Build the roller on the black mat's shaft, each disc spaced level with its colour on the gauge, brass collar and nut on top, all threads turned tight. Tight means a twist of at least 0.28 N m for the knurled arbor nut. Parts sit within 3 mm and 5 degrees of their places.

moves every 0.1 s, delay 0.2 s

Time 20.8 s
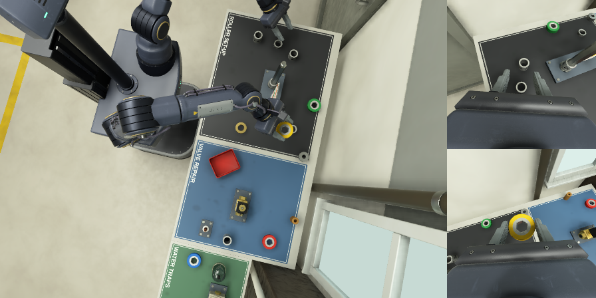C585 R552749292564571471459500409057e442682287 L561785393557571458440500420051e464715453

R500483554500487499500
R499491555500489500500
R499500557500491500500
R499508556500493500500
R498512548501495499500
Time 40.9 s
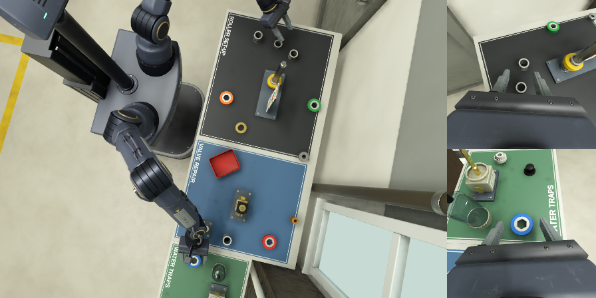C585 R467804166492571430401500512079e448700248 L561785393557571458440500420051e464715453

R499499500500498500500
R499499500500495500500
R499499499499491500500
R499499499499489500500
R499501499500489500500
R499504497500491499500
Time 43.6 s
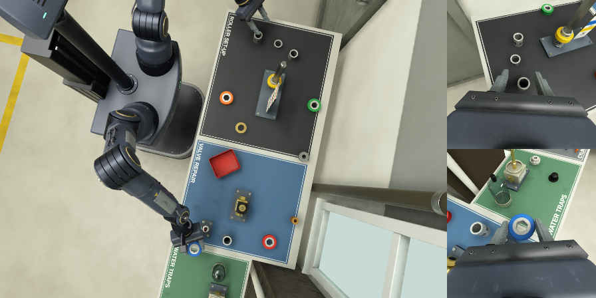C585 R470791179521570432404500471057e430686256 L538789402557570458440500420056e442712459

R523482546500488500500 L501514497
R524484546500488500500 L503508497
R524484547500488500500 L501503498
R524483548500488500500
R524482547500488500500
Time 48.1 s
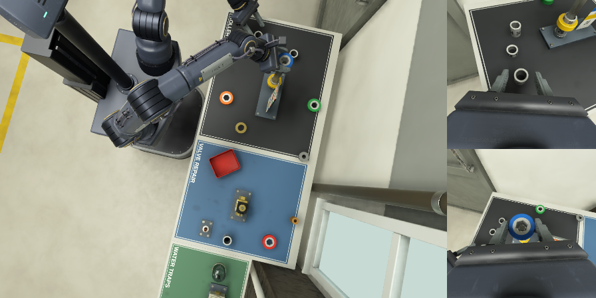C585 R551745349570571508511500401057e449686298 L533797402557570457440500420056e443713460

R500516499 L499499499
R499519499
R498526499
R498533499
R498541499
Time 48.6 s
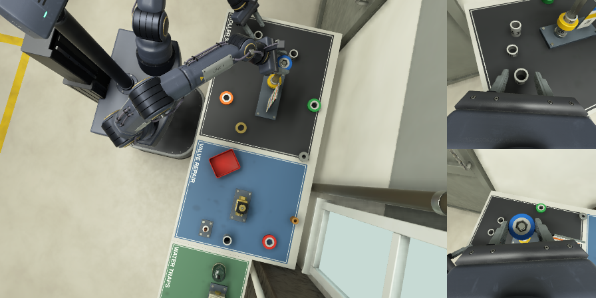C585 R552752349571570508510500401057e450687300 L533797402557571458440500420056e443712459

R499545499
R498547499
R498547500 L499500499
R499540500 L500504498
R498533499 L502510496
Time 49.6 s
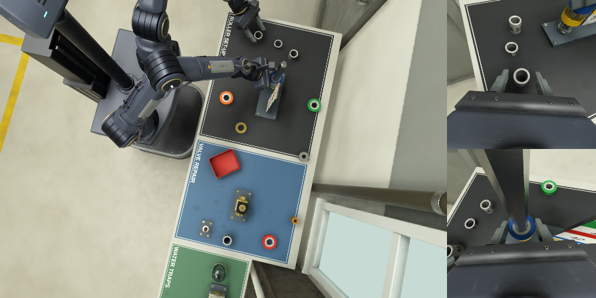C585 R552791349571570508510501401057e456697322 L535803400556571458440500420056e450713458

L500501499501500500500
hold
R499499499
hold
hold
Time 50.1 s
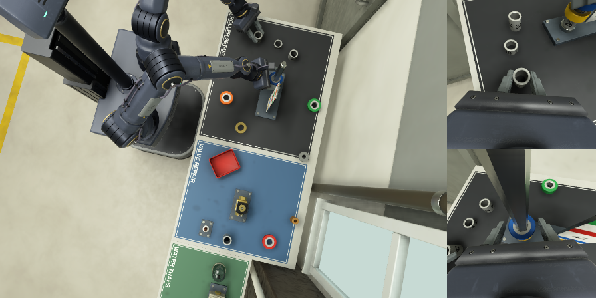C585 R552792349571570508510501401072e456698323 L536806400557571458440501420035e453713457

hold
hold
R491497498499500500500 L499492499
R481496497 L499483498499500500500
R468493493 L499470494
R461491487500503500506 L501458490
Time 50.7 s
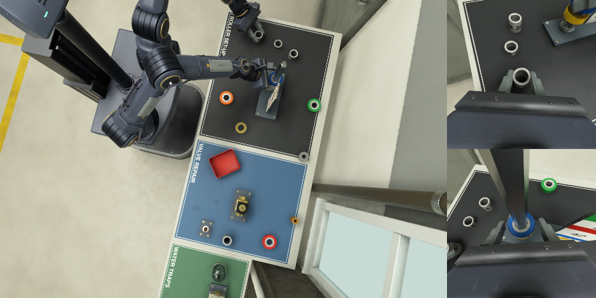C585 R549791349571570507510500401072e455697324 L536804400557571458440500420034e452712457

R469489473500507500500 L504454482
R482489458500511500500 L507454476
R489488447500514500500 L509455470
R491487443500515500500 L508456469
R491487442500515500500 L508456468
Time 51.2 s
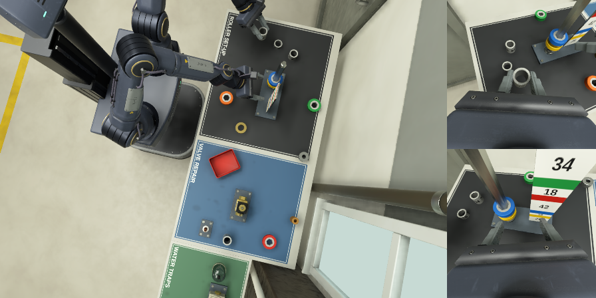C585 R535786335571570499498500400078e439690329 L538782391556571458440500420034e446703451

R491487442500515500500 L508457469
R491486442500516500500 L508458469
R491487443499516500500e498490471 L508458469e506490485
R492488443499515500500e499492472 L508458470
R493489441500516500500e500494474 L508457469
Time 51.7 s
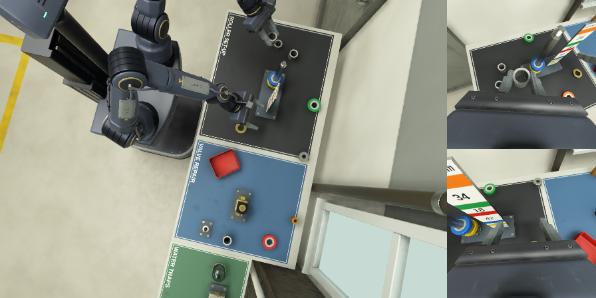C585 R532780307568570481473500404078e435684318 L543761376556571458440500420034e447692439

R495491442500516500500e504497478 L508461467
R498493442500516500500e508499481 L509466465
R500495440500516500500 L509480466
R501497441500516500500 L508495469
R503499441500516500500 L505502477
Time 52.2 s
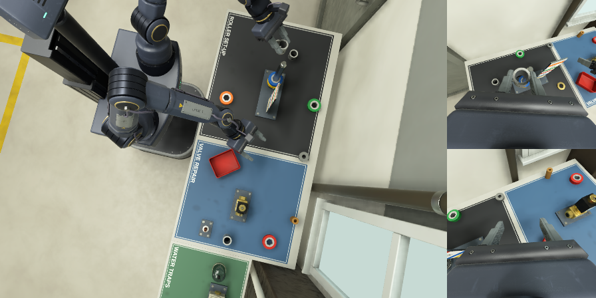C585 R529775272558571460443500418078e436681304 L549739357556571458440500420034e454690432

R505502442500516500500 L502504486
R507504443499516500500 L500503493
R509506444499515500500 L500502496
R510507444500515499500
R511508444500515499500
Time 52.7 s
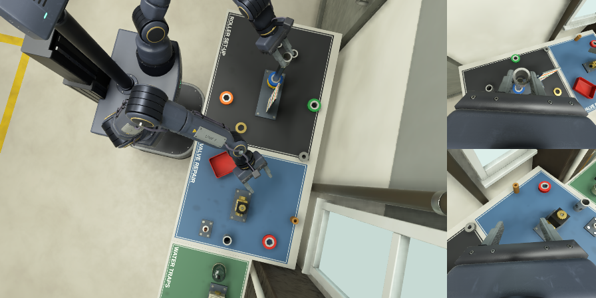C585 R533776240543571444421499438078e447685295 L551740348557571458440500420034e463691428

R511507446500515500500
R510508446500515500500
R509511447499515500500
R509515448499514499500
R509524452500512499500
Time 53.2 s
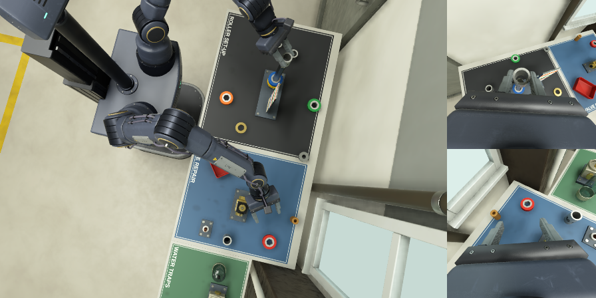C585 R539781210525571434407499463078e463697282 L552740348557571458440500420034e463691428

R507531458500510500500
R505535468500508500500
R503532478499505499500
R501525486499503499500
R500516492
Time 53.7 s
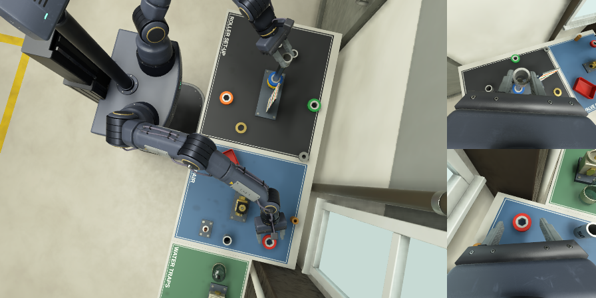C585 R543795188512571431402499482078e477719268 L552740347557571458440500420034e463691428

R500508497
R500503499500500500500
R499500500
hold
hold
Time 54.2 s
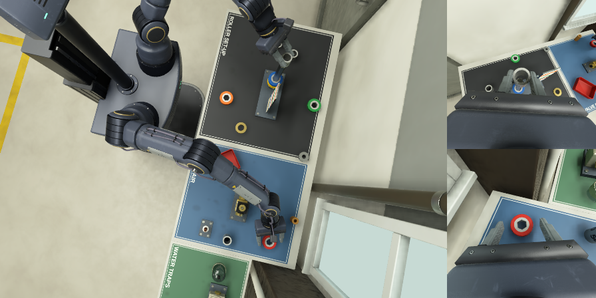C585 R544803184510571430401500485078e480727265 L551740347557571458440500420034e463691428

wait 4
R500499501
hold
hold
hold
L499505501
R499499501500500499500 L499511501
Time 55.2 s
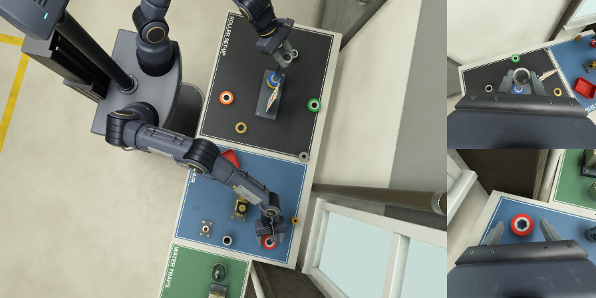C585 R544803184510571430401499485078e480727265 L552740347557571458440500420034e463691428

L499516501
L499518501
L499523501
L499528500
L499536500e513508500
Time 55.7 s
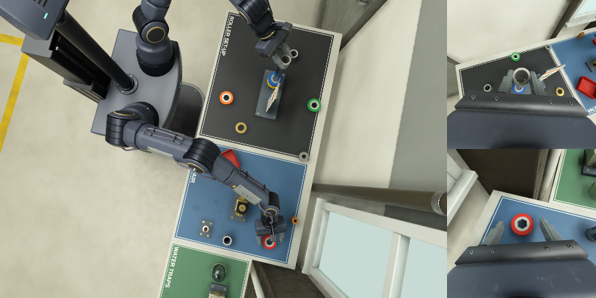C585 R544803184511571430401500485078e480726266 L552747348557571458440500420034e464692428

L499542501e516509498
R499499500 L499545501e517507494
R499500499 L499545500e518506491
R499504497 L499539501
R500508496 L499530501
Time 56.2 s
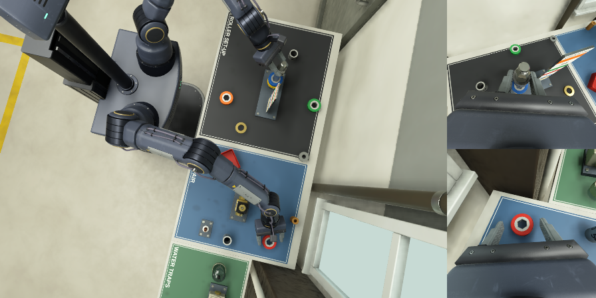C585 R544803184511571430401500485078e480726266 L552767348557571458440500420034e470695426

R500511495 L499519501
R500512495500501500500 L498513501
R500510496 L499507500
R500506498 L499503500
R499502500
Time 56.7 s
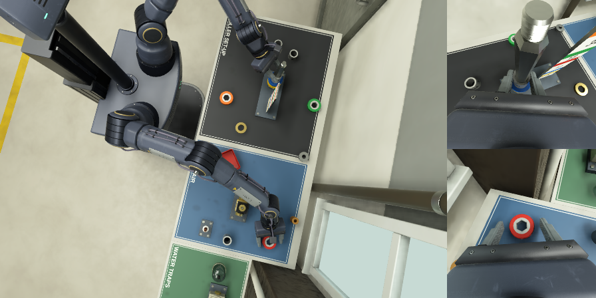C585 R545808182510571430401500486078e481731264 L552783348556571458440500420034e476696422

R499500500
hold
R499499500500500500473 L499500500500500500516
hold
R499500501
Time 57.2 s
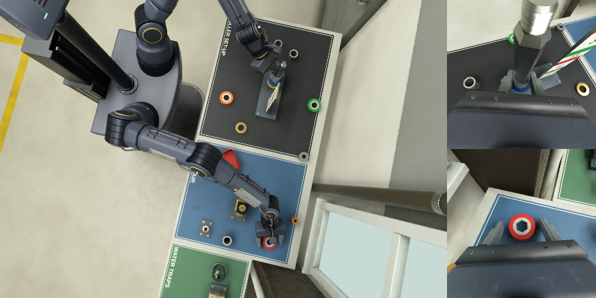C585 R545810181510571430401500486078e482733263 L552783348557571458440500420034e477696421

hold
hold
R499499500
hold
hold
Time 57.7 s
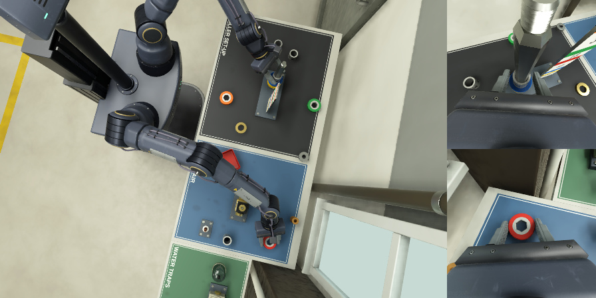C585 R545810181510571430401500486058e482733263 L552784348557571458440500420050e477696421

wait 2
R499491501500499500500 L492498506
R499481503500498500500 L485497512
R499467511500496500500 L476496522
R501460522500494500500e487464510 L473497532500499500506
R502462535500491500500e485460518 L484504541500498500500
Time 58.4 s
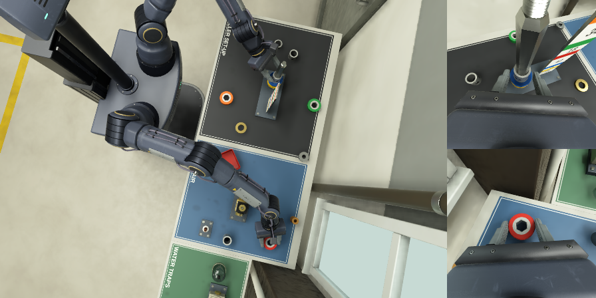C585 R545805182511571430401500484057e481730264 L548783351557571458440500420050e473694422

R502469546500489500500 L498512548500497500500e487501515
R502476551500489500500 L508517550500496500500e496513526
R503477552500489500500 L512518551500496500500e499525539
R502477552500488500500 L514519553500495500500e498533546
R502477552500488500500 L515519551500495500500
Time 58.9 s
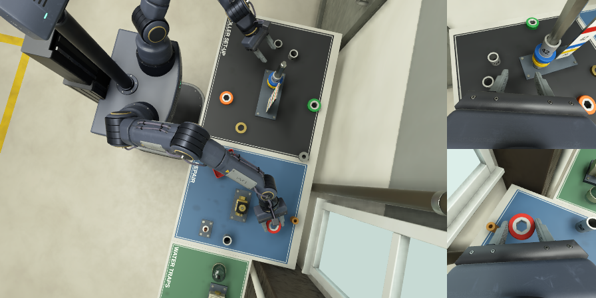C585 R546788204524571434406500466057e473709275 L544788375559571461444500417056e462692430

R502477551500489500500 L516522538501496500500
R502477551500489500500 L518525525501497500500
R502479550501489501500 L515520510
R502478551501488501500 L510513502
R502477551500488500500 L505506498500499499500
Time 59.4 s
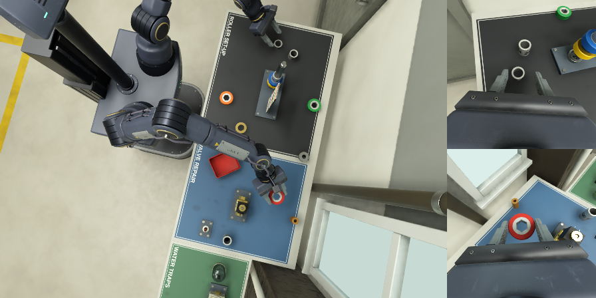C585 R547776233538571440416500446057e462695288 L553800395561571465450500413056e464708448

R502477552500489500500
R502478552500489500500 L500499499
R502477553500488500500
R501478551500489500500
R501477551501489500500
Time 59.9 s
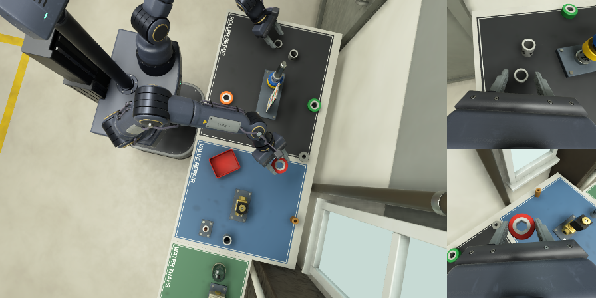C585 R549764262550571450430500429057e451687295 L556803395562570465451500413056e469708444

R501478550500488500500
R502477552500488500500
R502478552500489499500
R501478551501489499500
R501477552500488500500
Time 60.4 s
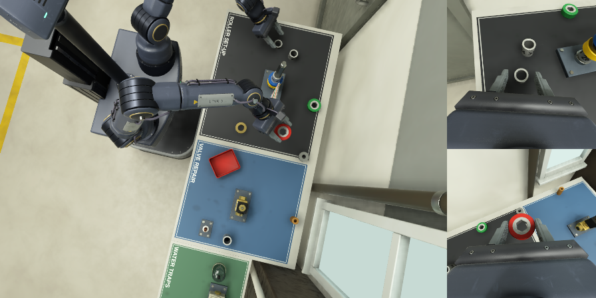C585 R550751290560571462447500415057e443683299 L556803395562571465451500413056e470708443

R501478551500488500500
R501481553500489500500
R501485555500489500500
R501494554500491500500
R500501554501493500500
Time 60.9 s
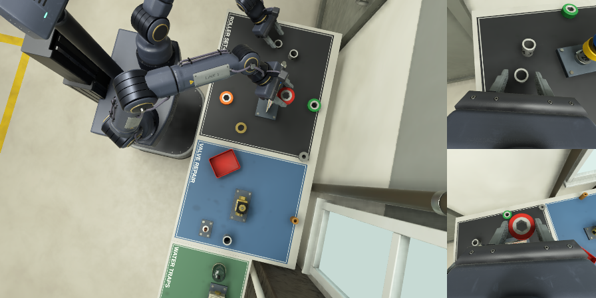C585 R551741320566571476466500406057e441682303 L556803395562571465451500413056e470708443

R500507548501495500500
R500509539500496499500
R500508527500497499500
R499505516
R499503508
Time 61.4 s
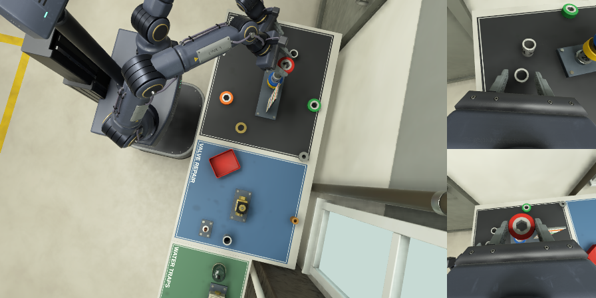C585 R551743345569571483477500403057e444687314 L556803395562571465451500413056e470707443

R499501503
hold
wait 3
R498499498
R498499497
hold
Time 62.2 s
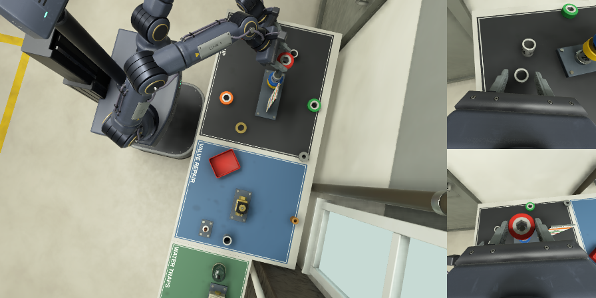C585 R552745349569571484478500403057e445688317 L556803395562571465451500413056e470707443

hold
hold
R499504500
R499511500
R499516500
R498518499
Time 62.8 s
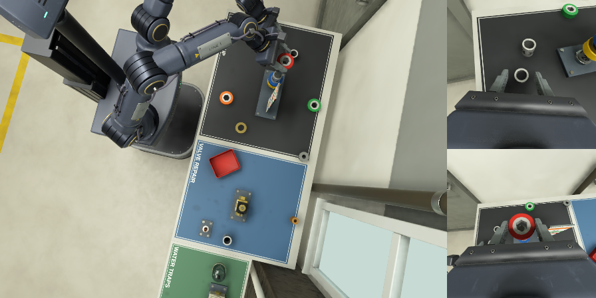C585 R551745348569571484478500403057e445688317 L556803395562571465451500413056e470707443

R498522500
R498529500
R499536499e509509510
R499540499e509511512 L499500499
R498537499e508511513 L501504497
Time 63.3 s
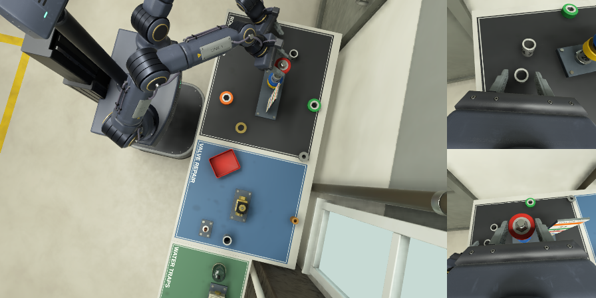C585 R551758349569571484478500403057e447690321 L556803395562571465451500413056e470707443

R498529499e506510512 L503508495e515493480
R499519499e505508509 L504510495e520491472
R499512499e504506506 L504512497e519495475
R499506499e503503503 L503509497e514500485
Re502502501 L500507498
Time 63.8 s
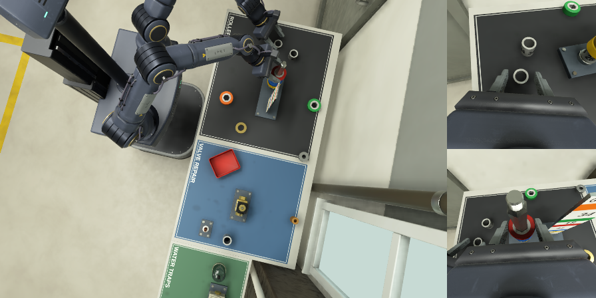C585 R552775349569571484477500403057e450695327 L557807394562571465451500413056e475705435

R499500499 L499503499
hold
hold
R498500499500501500515 L499499499501500500473
hold
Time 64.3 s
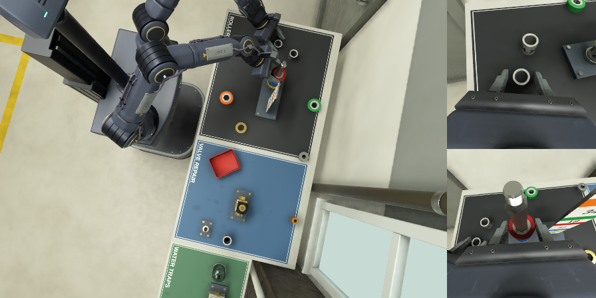C585 R552777349569571484478500403057e450696327 L558810393562571465451500413056e479705431

R499500499500500500500 L499499498500500500500
L499500499
hold
hold
hold
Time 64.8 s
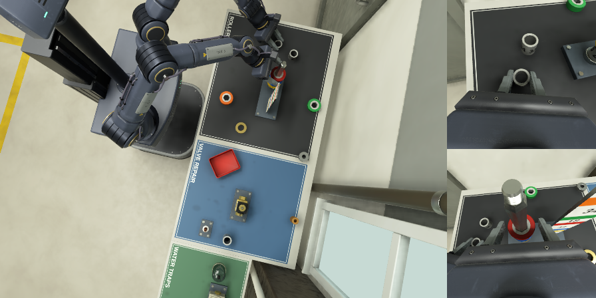C585 R552778348569571484477500403072e450696328 L558810393562571466451500413034e480705431

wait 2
R492498501 L499492500500499500500
R484497503 L499484500500498500500
R478496504 L498478498500498500500
R476496504500499500500 L498476497500498500500
R475496504 L499475498500497500500e481503523
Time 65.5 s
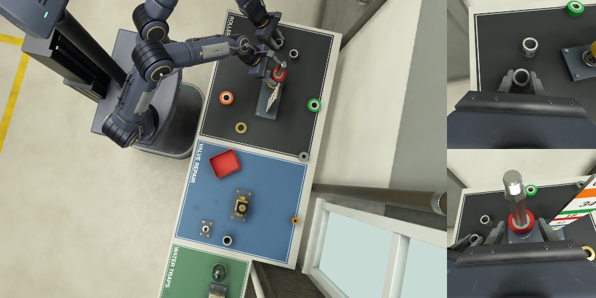C585 R547777349569571484477500403072e448695328 L558806393562571467453500412034e477703431

R478497502500499500500 L500478498e484507524
R487498501e486498509 L500486500500498500500e491505514
Re487504517 Le498501503
R499500500e489507519
Re490506518
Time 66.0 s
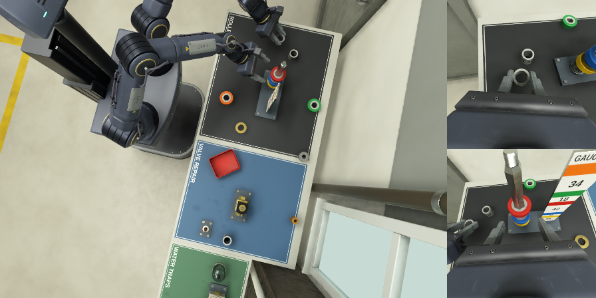C585 R538776351569571485479500402072e439691330 L558796393563571469456500410034e469703439

Re489507518
R499499499500500500506e490508517
R491502497500496500500e488502509 L498486496500499500500
R478505493500491500500 L498465491500496500500
R470509488500487500500 L496452486500494500500
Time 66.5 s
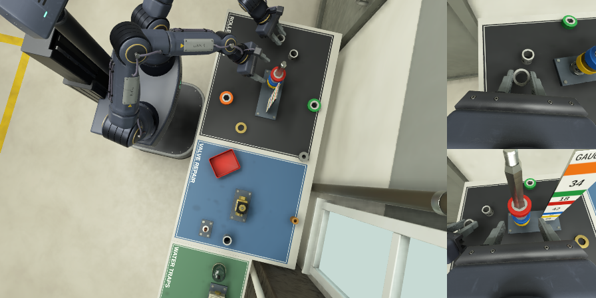C585 R538776351569571486479500402073e433694340 L558796393563571469456500410034e469703439

R469512484500484500500 L496450481500494500500
R469515483500482500500 L496454477500494500500
R468516483500481500500 L496456474500494499500
R467515483500481500500 L495457471500494499500e489486484
R467515483500482500500 L494458469500494500500
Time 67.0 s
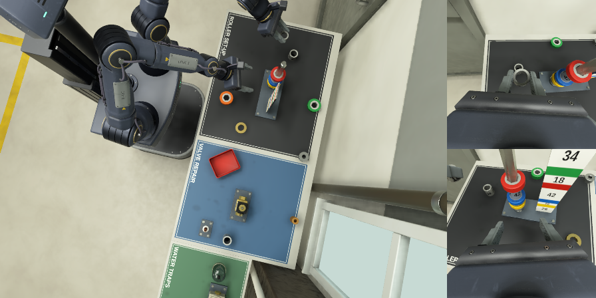C585 R524781345571571503504500400078e424688334 L557774385566571476465500406034e460693433

R468515484500482501500 L494459468500494500500
R468515483500482501500 L494459467500495500500
R468516483500482500500 L494463466500495500500
R469517485500482500500e518501490 L494466464500494500500
R478519491500484500500e525507498 L494477464500495499500
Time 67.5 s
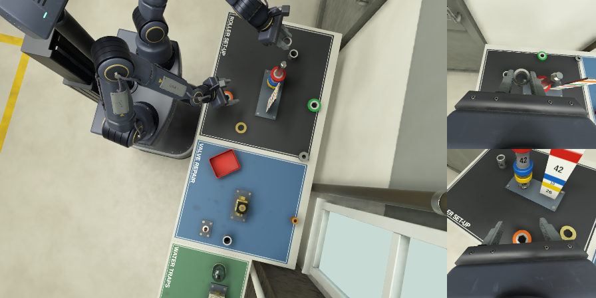C585 R505791335565571529541500409078e425683324 L554749367568571484477500403034e456687425

R491522498501488500500e531514507 L494492467500497499500
R498521503500492501500e529517511 L495502474500498500500
R503515505500495501500e520513510 L496505483
R503508504e512509507 L497504491
R501503501e505505503 L498503496
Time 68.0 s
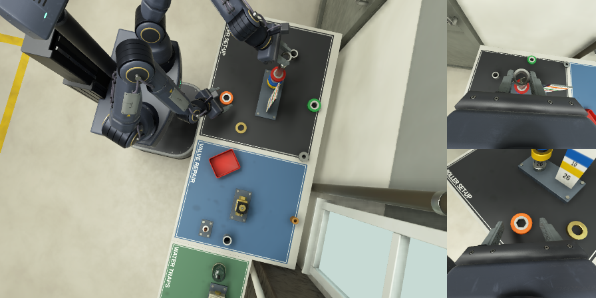C585 R498801332556571543561500421078e438688325 L552743350569571489484500401034e464687418

R500501500e502502501
Re501501500
hold
R499499500
hold
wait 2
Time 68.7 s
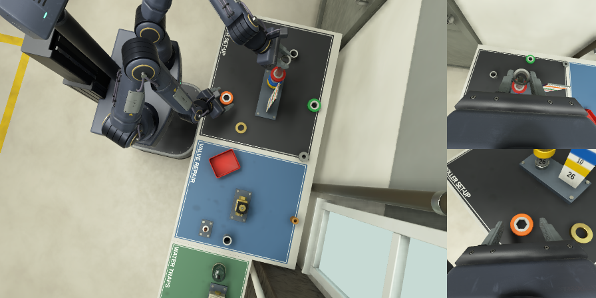C585 R499803333555571544562500421078e441690327 L552744349569571489484500401034e466688417

R499499500
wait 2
R499500500 L499500499
L499504499500500499500
L498510499
L498514499
L499517500
L499520500
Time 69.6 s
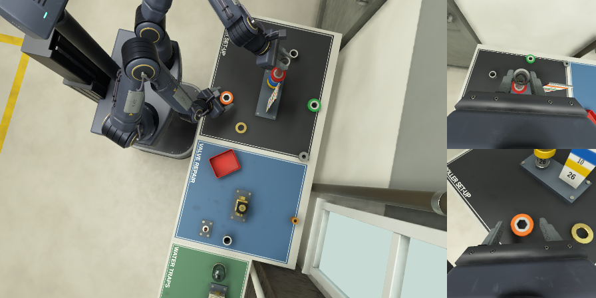C585 R499803333555571544562500421078e441690327 L552747348570571488484500401034e466688417

L499524499
L498532499e515508499
L498537499e518511499
L499533499
L499527499
